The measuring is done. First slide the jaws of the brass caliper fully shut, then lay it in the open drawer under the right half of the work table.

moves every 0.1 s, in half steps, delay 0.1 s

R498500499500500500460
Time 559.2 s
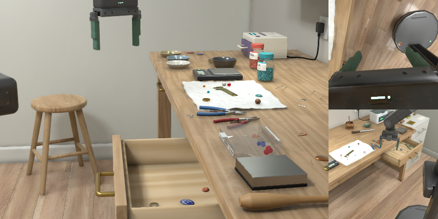C516 R471558608500600500419500442110e414427595

R506502501500496500460
R516504504500488500460
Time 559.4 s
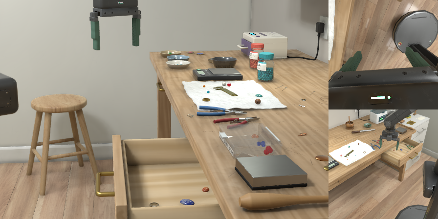C516 R471558608500600500419500441110e414428595

R529508510498478499500
R540510514498468496500
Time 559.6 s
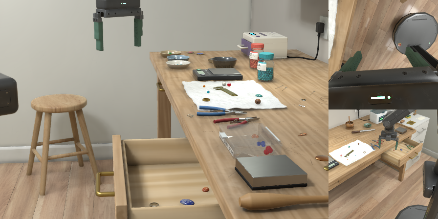C516 R473559609500600500423500437103e415428595

R550514517498458496460
R556516518498450496464
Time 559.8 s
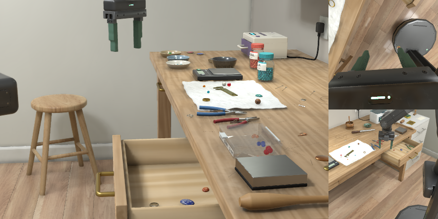C516 R478560611501600499432500427060e418430597

R558516519498446496500
R555514520499444495500
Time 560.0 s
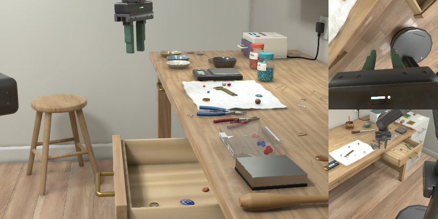C516 R485562613503600498447500415035e423433599

R554514519499442495500
R554514519499442495500
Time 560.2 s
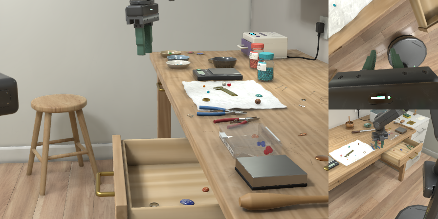C516 R491564616505600498467500406035e427436601

R552514518501442494500
R549512519501442494500
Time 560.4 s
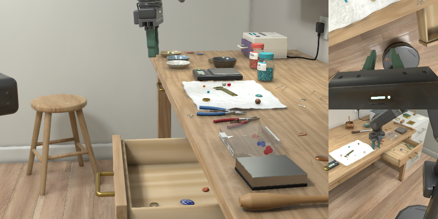C516 R497566618507600499488500401035e430439603

R549512519501444494500
R548514521501444494500
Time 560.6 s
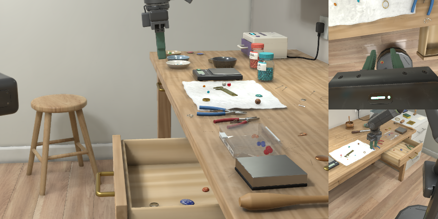C516 R502567620509600501510500400035e433441604

R548512521501442494500
R546512520501442494500
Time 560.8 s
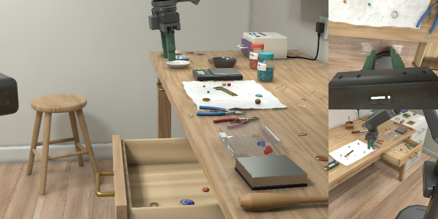C516 R508569622510599503531500405035e437444605

R547512518503442495500
R547512518503442495500
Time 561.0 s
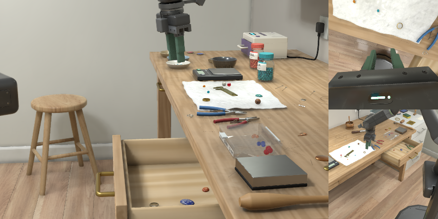C516 R513570625511599506551500414035e440447606

R546512520503442495500
R544514520504442498500
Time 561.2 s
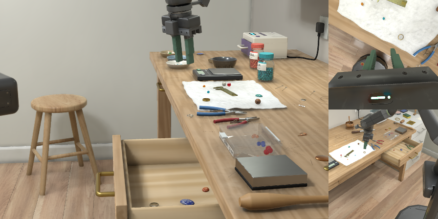C516 R518572627511599510568500427035e443450606

R546514520504442498500
R546516520505444496500
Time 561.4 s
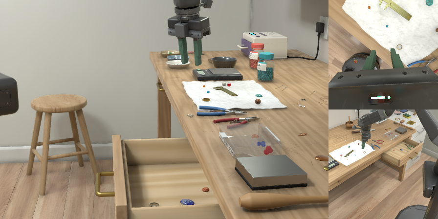C516 R523573629509599513582500443035e447454606

R548518521506444497500
R548520521505442499500
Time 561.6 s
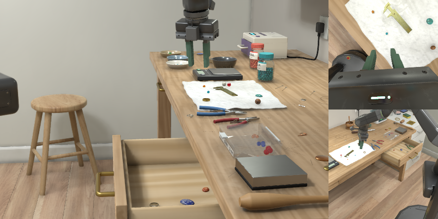C516 R528575631507598517592500462035e451459607

R548524521505442499500
R545528521505444499500
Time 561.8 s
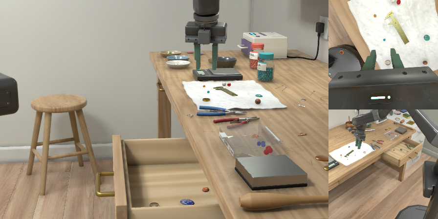C516 R534578634503598520599500483035e456465607

R545532519505450499500
R541532517504456500500
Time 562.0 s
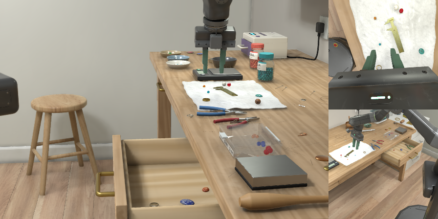C516 R539581636499598522600500504035e460473608

R536530514503464499500
R530530512503474499500
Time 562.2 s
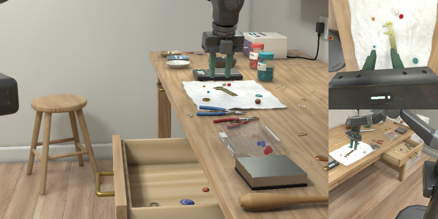C516 R544585638495597523598500519035e465481609

R522526510503486499500
R517522507
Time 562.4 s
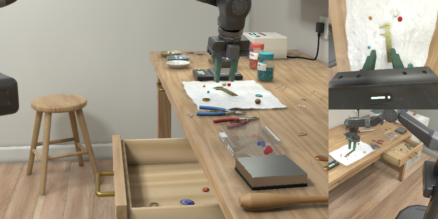C516 R547588639493597523596500527035e467489609

R511514504
R504506500500500500500
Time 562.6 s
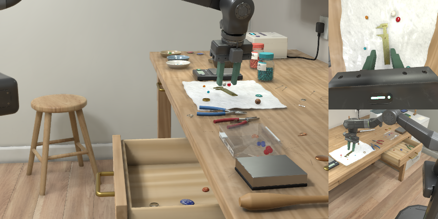C516 R549590640493597523596500528035e469494610

hold
R498496499
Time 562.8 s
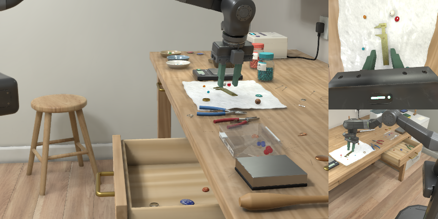C516 R549591640493597523596500529035e469496610

hold
R499500502
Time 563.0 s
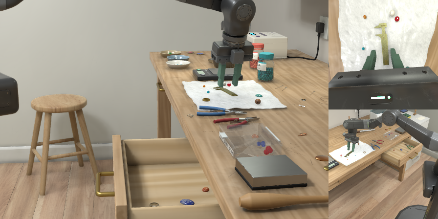C516 R549591640493597523596500528035e469496610

R502504501
R502508501
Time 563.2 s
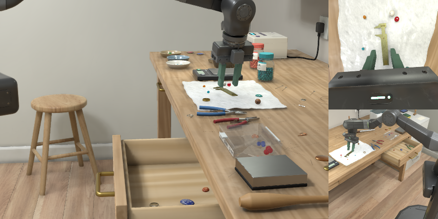C516 R549591640493597523596500528035e469496610

R502510501
R502510501
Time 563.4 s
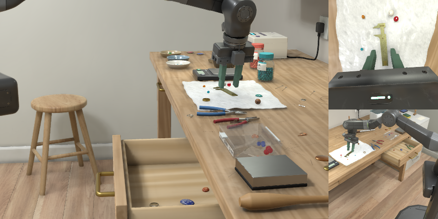C516 R550592640493597523596500528035e470497610

R502510501
R500508500
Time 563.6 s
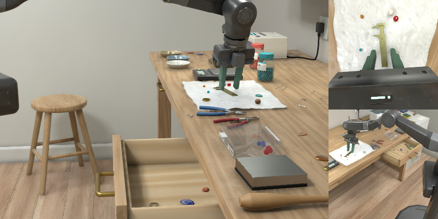C516 R550594641493597523596500528035e470499610

R498508499
R498510499
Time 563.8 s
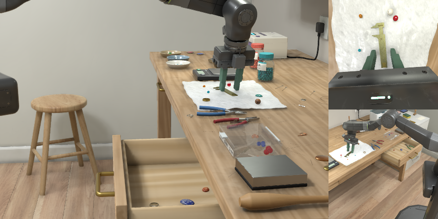C516 R550595641493597523596500528035e470500610

R498512499
R498510499
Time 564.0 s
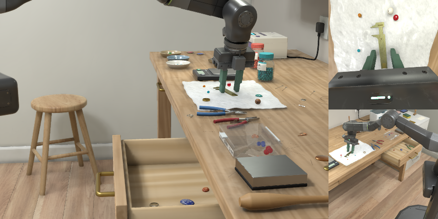C516 R550596641493597523596500528035e471501610

R498498499
hold
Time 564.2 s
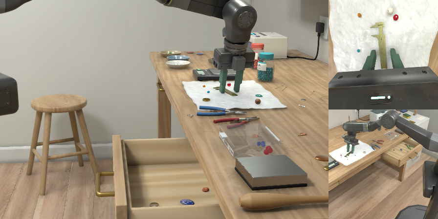C516 R550596641493597523596500528035e471501610

hold
hold
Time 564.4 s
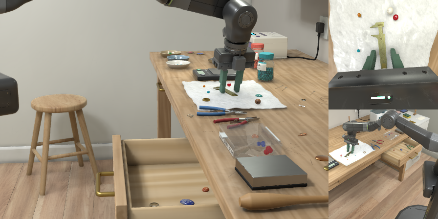C516 R551596641493597523596500528035e471501610

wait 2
R496498500500500500490
R496498500500500500490
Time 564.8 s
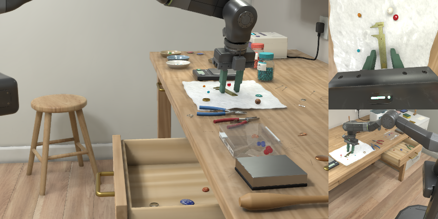C516 R551596641493597523596500528035e471501610

R498500499500500500490
R498500499500500500490
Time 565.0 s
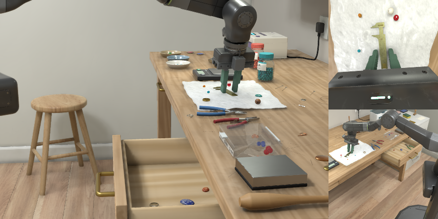C516 R550596641493597523596500528025e471501610

R498498499500500500490
R498498499500500500490
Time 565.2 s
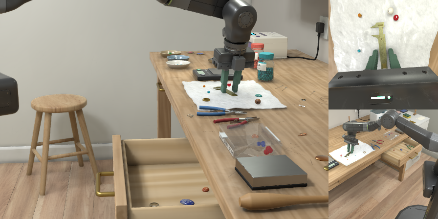C516 R550596641493597523596500528025e471501610

hold
hold
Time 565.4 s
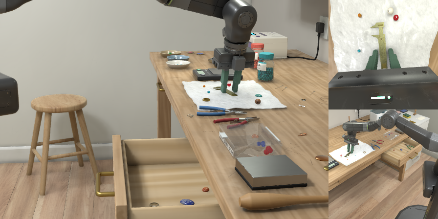C516 R550596641493597523596500528019e471501610

R498498499501500498493
hold
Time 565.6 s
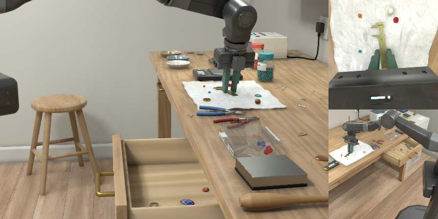C516 R550596641493597523596500528016e471501610

hold
R498500499500500500504
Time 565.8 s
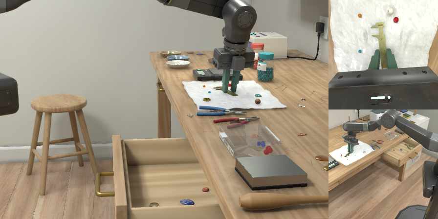C516 R550596641493597524596500528016e471500610

R498496499
R496482495
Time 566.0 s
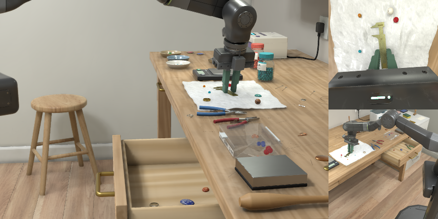C516 R550596641493597524596500528016e471500610

R491466488500502500500
R483452474500508500500
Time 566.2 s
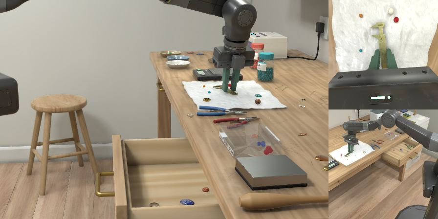C516 R550594640493597524596500528016e470499610

R472448456500518500500
R460460433500528500500
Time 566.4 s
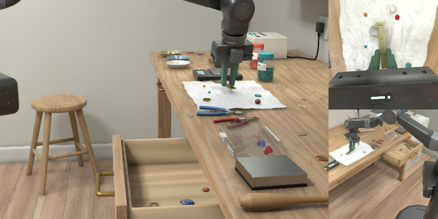C516 R548589637494597524597500524016e469493609

R452480415500536500500
R447494408499542502500
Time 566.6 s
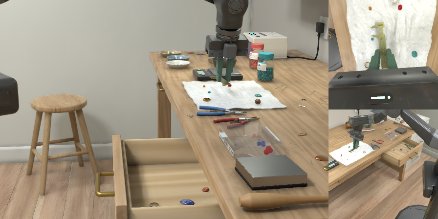C516 R543585629497597525599500512016e466482605

R447498408499544502500
R447500410500546500500
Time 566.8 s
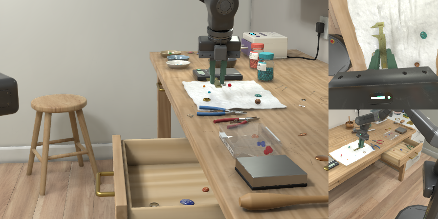C516 R538585619501597525600500496016e464473599

R449500411500548500500
R450498414499548502500
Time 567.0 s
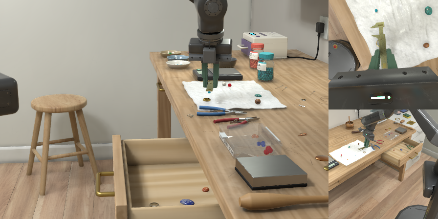C516 R532585609506597524598500478016e461466594

R450498414499548502500
R450500414498548499500
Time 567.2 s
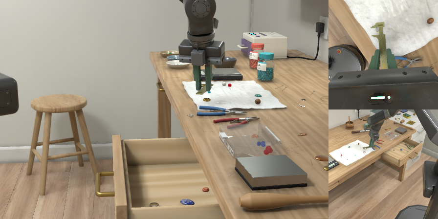C516 R527585599509597523592500461016e458461590

R451500412498550499500
R450500414500550500500
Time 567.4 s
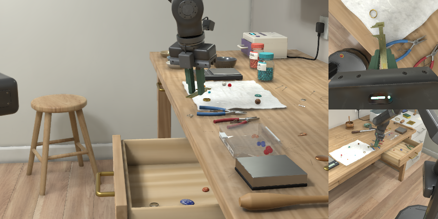C516 R522585590514597520583500445016e456457585

R450500414500548500500
R451500412500548500500
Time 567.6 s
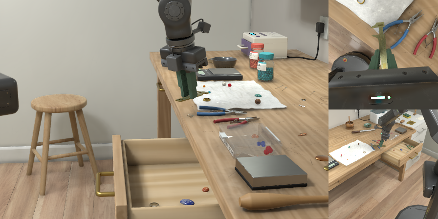C516 R517586581518597518571500430016e453453581

R449500411499548502500
R447498410499548502500
